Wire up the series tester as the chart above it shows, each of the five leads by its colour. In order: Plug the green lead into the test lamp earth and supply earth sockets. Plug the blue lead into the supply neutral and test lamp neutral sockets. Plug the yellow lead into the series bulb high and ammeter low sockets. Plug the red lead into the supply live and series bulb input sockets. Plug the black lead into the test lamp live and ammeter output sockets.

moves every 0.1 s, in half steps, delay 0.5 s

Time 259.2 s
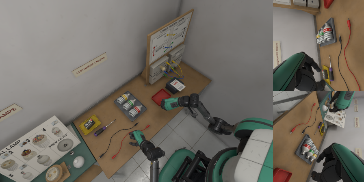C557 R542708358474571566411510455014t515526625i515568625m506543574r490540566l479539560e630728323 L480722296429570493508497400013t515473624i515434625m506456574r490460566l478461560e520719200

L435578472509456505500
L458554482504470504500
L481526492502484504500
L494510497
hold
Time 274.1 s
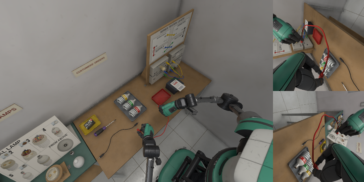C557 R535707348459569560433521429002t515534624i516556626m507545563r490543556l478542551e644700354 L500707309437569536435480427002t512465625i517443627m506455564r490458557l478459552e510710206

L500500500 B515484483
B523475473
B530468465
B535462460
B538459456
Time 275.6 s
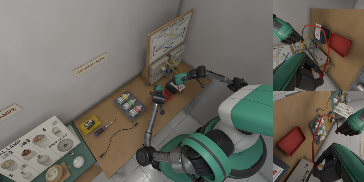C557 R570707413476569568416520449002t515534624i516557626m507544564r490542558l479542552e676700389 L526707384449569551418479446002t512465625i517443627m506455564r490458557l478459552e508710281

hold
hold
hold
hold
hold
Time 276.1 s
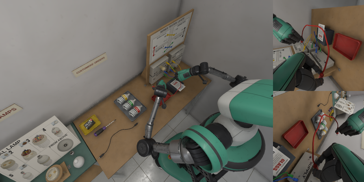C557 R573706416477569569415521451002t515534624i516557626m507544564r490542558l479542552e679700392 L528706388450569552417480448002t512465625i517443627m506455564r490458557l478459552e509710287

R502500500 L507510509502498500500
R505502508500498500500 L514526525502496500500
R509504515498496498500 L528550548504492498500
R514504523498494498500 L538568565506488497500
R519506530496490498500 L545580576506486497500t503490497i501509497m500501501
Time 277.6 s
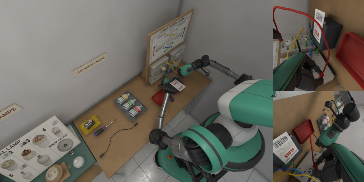C557 R582710431470574561425521438002t515534624i516557626m507544564r490542558l479542552e686696391 L545740420443568546429487431001t512465624i517443626m506455563r490457557l478458551e531721305

Lt503491498i501510497
Lt503492498i501508497r500500501
Lm500500501l501501501
hold
Li501508498m500500502r500500501
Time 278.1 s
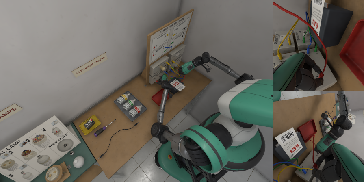C557 R584712435468575558428521434002t515534624i516557626m507544564r490542558l479542552e686696392 L541743430442567546430488429000t512465624i516443626m506455563r489457556l478458551e531717312

L498500502
L496502504
L495502509
L491502513500498500500
L489500515
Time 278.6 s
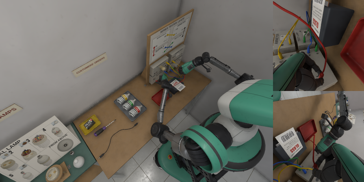C557 R584712435469575558428521434002t515534624i516557626m507544564r490542558l479542552e686696392 L541743430442567546430488429002t513466625i516443626m507455564r490457557l478459552e531717312

L491500513
L495498507t501491497
L494498505502500502500t499489497i501510497
Lt499488497i502512496m500500499r500500499
Lt499487496i502513495m500500498l500499499
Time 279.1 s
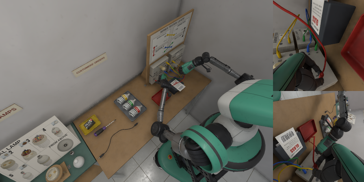C557 R584712435469575558428521434002t515534624i516557626m507544564r490542558l479542552e686696392 L540744433442567546431488429002t513466625i516443626m506455565r490457558l478459552e531716314

Lt499486495i502515494
Lt499484495i502516494r500499499
hold
L494500501i503516494
L496502498t499484494
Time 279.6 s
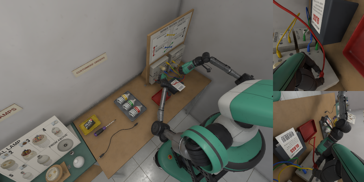C557 R585711435468575558428521434002t515534624i516557626m507544564r490542558l479542552e686696392 L540743434441566547431489429001t514465625i517443626m507455564r490458557l478459552e531715314

L500502496
L502500496
Lt502489497i500512496m500500499
Lt503493498i500509497
Lm500500501r500501500
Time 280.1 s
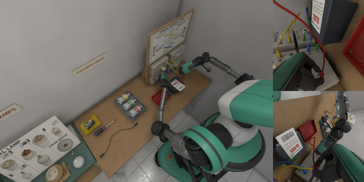C557 R584711435468575558428521434002t515534624i516557626m507544564r490542558l479542552e686696392 L540743433441566546431489429000t513465625i517443626m507455563r490457556l478458551e531715314

Lr500501501l501501501
Lm500500502
hold
L500500498
hold
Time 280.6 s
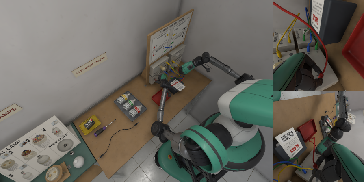C557 R584712435469575558428521434002t515534624i516557626m507544564r490542558l479542552e686696392 L540743433441566546431489429001t510465624i516443626m507455563r490457556l478458551e531716314

L498500500
Rt499507498i501493498m500500501l500499501
L496500502
L496498502
L496498502t504491498r500500501
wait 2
Rt502507498 L498500502
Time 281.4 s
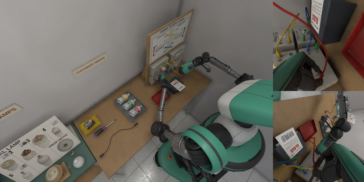C557 R584712435469575558428521434002t515534624i516557626m507544565r490542558l479541553e686696392 L540744433441566546431489429001t511465624i517443626m507455565r490458557l479459552e531716314

hold
L496500504
hold
L494500505
Lt502489497i501510497r500500499
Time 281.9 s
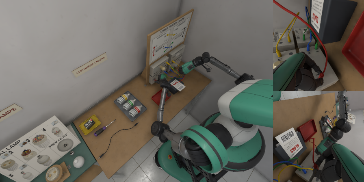C557 R584712435469575558428521434002t514534624i516557626m507544565r490542558l478541553e686696392 L539744433441566547431489429001t512465625i517443626m507455565r490458558l479459552e531715314

Lt502488496i501511496m500500499
Lt502486496i501512496r500499498l500499499
L498498502t503485495i502514495
Lt503484495i502515495m500500499
Lt503483495i503516494
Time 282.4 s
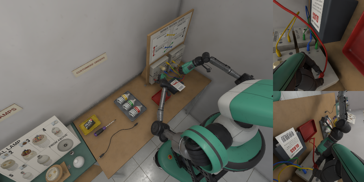C557 R584712435469575558428521434002t515534624i516557626m507544565r490542558l478541553e686696392 L539744434441566546431489429001t512466625i517443626m507455565r490458558l479459552e531715315

hold
hold
Lt502492498i501508498
L498502500t500500499i499500500
Lt500501500i499499500
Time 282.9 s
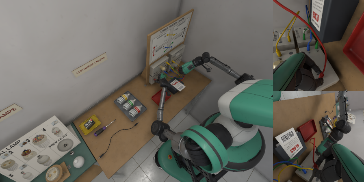C557 R584712435469575558428521434002t515534624i516557626m507544565r490542558l478541553e686696392 L539743434441566546431489429001t512465624i516444626m507455563r490457556l478458551e531715315

Lt500501500i499498500
L498500500t500501500i500498500
Lt500502500i500497500
Lt501506500i499493499m500501504r500502503l500502502
Lt502503500i499494499r500501503l501502503
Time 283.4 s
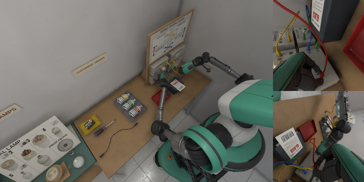C557 R584712435469575558428521434002t515534624i516557626m507544565r490542558l478541553e686696392 L538743434441566547431489429003t512467625i516443627m507455563r490457556l478458551e531715315

Lt503501499i500497499m500502505r500502507l501502505
Lt502499500m500500506l500500504
L502500498r500500503l500500502
L504498496m499499504r500500502l500500502
L507498489r500500502
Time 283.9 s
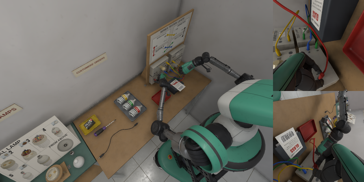C557 R584712435469575558428521434002t515534624i516557626m507544565r490542558l478541553e686696392 L538744434441566546431489429009t512471625i515438626m507456565r490458558l478459552e531715315

L512494481498502498500i499500500m500500502l500500502
L516494472496504496500
L521490468496508496500m500500501
L515494466493510495500l501500501
L501500470493510495500
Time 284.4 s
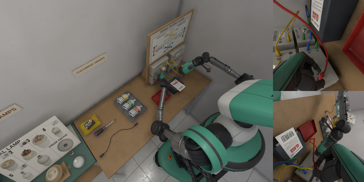C557 R584712435469575558428521434002t515534624i516557626m507544565r490542558l478541553e686696392 L539743434441566547431489429010t514471625i516436625m506456573r490459564l478461557e531715314

L488506477493508495500
L485512485
L487510493
L492506499i500501500
hold
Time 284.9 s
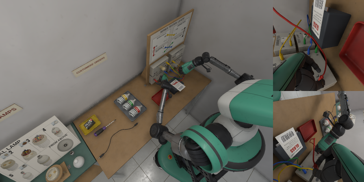C557 R584712435468575558428521434002t515534624i516557626m507544565r490542558l478541553e686696392 L542742427446570547427488433010t514471625i515436625m506457574r490459566l479461559e528716309

Li500502500
hold
hold
L494500499i501503500
L490498499
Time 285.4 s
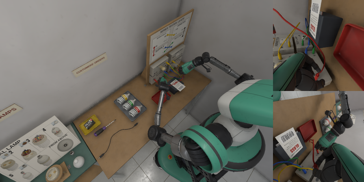C557 R585712435469575558428521434002t515534624i516557626m507544565r490542558l478541553e686696392 L540744424449572547424488436010t514471625i515435626m506456574r490459566l479461559e526716307

L490496505
Rt502506498 L493496511i500504499
L495496516
L494496519i499503499
L490494519
L484494518i499498500
L482494518i498495501
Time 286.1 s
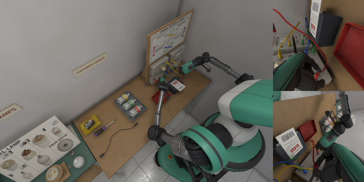C557 R585711435469575558428521434002t515534624i516557626m507544565r490542558l478541553e686696392 L539744425449572547424488436010t514471625i516436626m506456574r490459566l479461559e526716308

L480494518i497493502
Li497491503
L481498516i496489504
L479500516t501500500i496487504
L477502514i495485504
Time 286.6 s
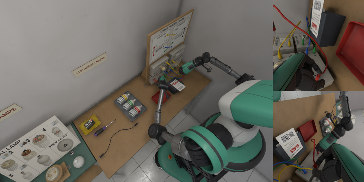C557 R585711435468575559428521434002t516534624i516557626m507544565r490542558l478541553e686696392 L540743427449572547424488436006t514471625i517444623m506456574r490459566l479461559e526715311

L473500513i494483504
L473496513i494482504
Li495487502
L481496514i496487501
L483496516
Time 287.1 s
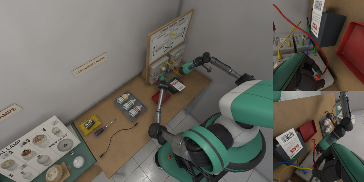C557 R585711435468575559428521434002t516534624i516557626m507544565r490542558l478541553e686696392 L540743427450573547424488436005t515470625i517444623m506456574r490459566l479461559e526715311

hold
Li495489501
Rt500506499i502492497
hold
L489496509t500503500i495485501
L498496498i495484500
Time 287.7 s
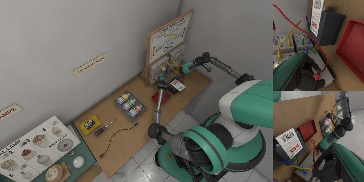C557 R585711435468575559428521434002t516534624i516557626m507544565r490542558l478541553e686696392 L539743427450573547424488437010t515471625i515436625m506456574r490459566l479461559e526714311

L507494491i495484500
L516494482i497494500
L526482472i501508500
L534470455500498500500i502512500
R493500495 L521456440502494500500i502511499
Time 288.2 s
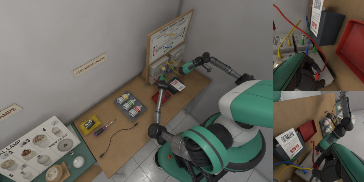C557 R585711435468575558428521434002t515533625i517556625m507544565r490542558l478541553e686696392 L538742427449572547424488436016t515473625i514427626m506456574r490459566l479461559e526715310

R477506490502498500500 L487442429502486500500
R448514483504498500500 L457434422502480500500
R417522473508498499500 L444432419502478498500
R396528463508496501500 L441430421502478498500
R388530460510496501500t501510497i500492497m500500499 L439430421500476498500
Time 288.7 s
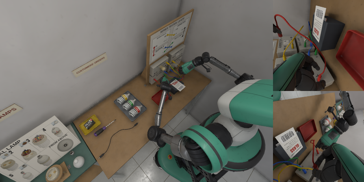C557 R584712435469575558428521434002t515533625i517556625m507544565r490542558l478541553e686696392 L544737418448571547425489434015t515474625i515430626m506457574r490459566l479461559e525717305

R386530462510496501500t502511497i501491497r500501499l500501499 L439430423500476500500
R386528466508496501500t502512496i501489496m500501498 L441432423500476500500
R400524483506496501500t502513496i502488496r500501498l500501499 L450442434502480500500
R423514513t502515495i502486495 L463456451502486500500
R449506531m500500499l500500499 L479474472500492500500
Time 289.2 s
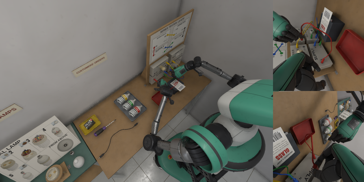C557 R564717428467572562429525433002t515533625i517556625m507544565r490542558l478541553e671701394 L531721399441571538438491422014t515474625i515432625m506457574r490459566l479461559e516716292

R469500531 L491488489
R484500520
Rt502510497i502490497
Rt501506498i501493498
Rm500499501r500500501l501500501
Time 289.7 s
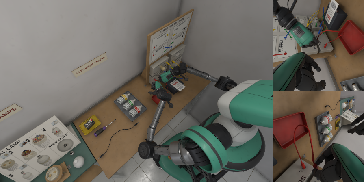C557 R542722427466569564431528433002t515534624i516556626m507545563r490543556l478542551e651702394 L520708384437571531450493414014t515474625i515432625m506457574r490459566l479461559e510712283

Rr500499501
R500498502t501507498m500500502r500499501
R498498504498500498500
R495496509496502496500
R491498515495502494500
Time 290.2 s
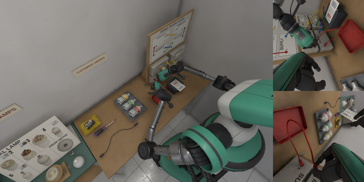C557 R540722430465568564431527433002t515533624i516557626m507545563r490543556l478542551e648701394 L520708384436571530450492414014t515474625i515432625m506457574r490459566l479461559e510712283

R488498517493502495500
R487498513
R491498509
R496498504
Rt500508498r500500501l500499501
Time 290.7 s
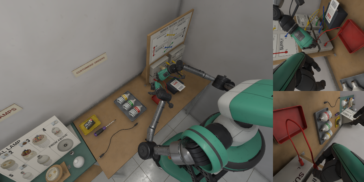C557 R539722431467571563431527433002t515533624i516557626m507545565r490542557l478542552e646700394 L520708384436571530450492414014t515474625i515432625m506457574r490459566l479461559e510712283

Rt500509498i501491497m500500499r499500500
Rt501511497i502489496l500500499
Rt501512497i502488496m500500498r500501499
R498500502t501514496i503486495r500501499
R498500504t501515495r500501499
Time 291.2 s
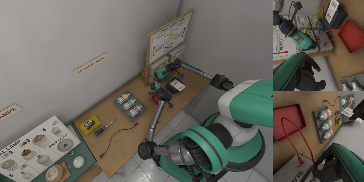C557 R537721433469572561431527433002t516533624i516557626m507545565r490542557l478541552e643698394 L520708384436571530450492414014t515474625i515432625m506457574r490459566l479461559e510712283

R496500504i502485494l500501500
R496500504
R494500505
hold
R496500504
hold
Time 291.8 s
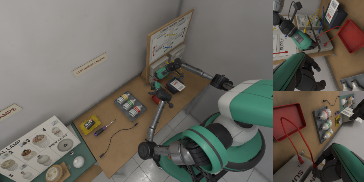C557 R537721434469572562431527433001t516534624i517556626m507545563r490543556l478541551e643698394 L520708384436571530450492414014t515474625i515432625m506457574r490459566l479461559e510712283

hold
hold
Rt500507498i501493498
Rt499500500i500499500
Rt500499500i500501500
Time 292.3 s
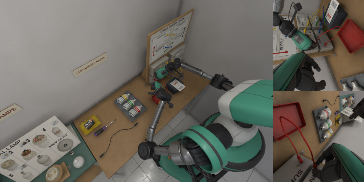C557 R537721434469572562431527433001t516534624i516556626m507545563r490543556l478542551e642698394 L520708384436571530450492414014t515474625i515432625m506457574r490459566l479461559e510712283

Rt500498500i500501500
Rt500498500i500502500
Rt500498500i500503500
Rt499497500i499506500m500498503r500498503l501498502
Rt499498500m500497505r500499503l500499503
Rt499500500m500499507r500498506l501498505
Rr500499504
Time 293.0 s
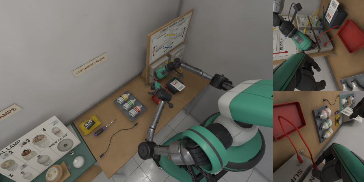C557 R536721435469572562431527433005t516532624i516558626m507545563r490543556l478542551e642698394 L520708384436571530450492414014t515474625i515432625m506457574r490459566l479461560e510712283

R502500498m500500504r500500503
R506500495m499500502r500500502l500500502
R509498491500502500500m499500502r500500502
R515496487502502500500m500500502r500500502l500500502
R520494480502502502500i500499499r500500502
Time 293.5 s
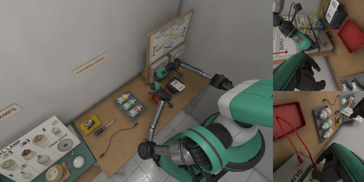C557 R536721435468572562431527433009t515529625i515564626m507543569r490541561l478540555e642698394 L520708384436571530450492414014t515474625i515432625m506457574r490459566l479461560e510712283

R528492473504502504500m500501502
R530494477504504504500r500499501l501500501
R532498493504506504500
R527504508504504504500
R519508514
